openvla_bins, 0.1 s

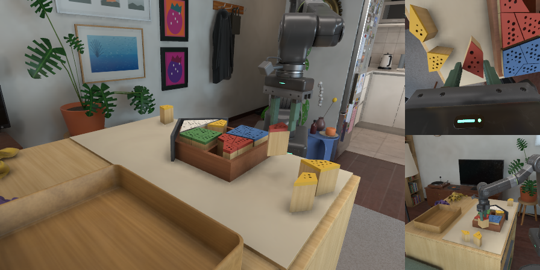R 209 -30 654, -2 94 35, -63 -28 72, 43. Base. Camera 354, 2 -94 -35

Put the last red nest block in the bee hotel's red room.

120 119 126 127 157 138 77 128 128 128
